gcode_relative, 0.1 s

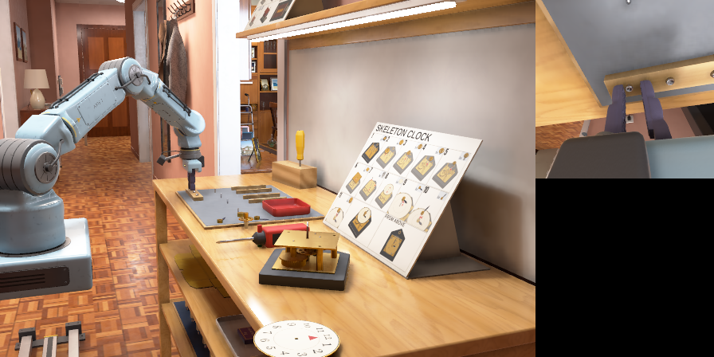R 510 474 35, 1 0 -100, -1 -100 0, 18. Base. Camera 171 -1254 387, 32 93 -19, 94 -33 0

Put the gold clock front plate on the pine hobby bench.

G91 G1 X0.3 Y-3.2 Z13.4 A0.3 B-0.6 C0.2 S17.8
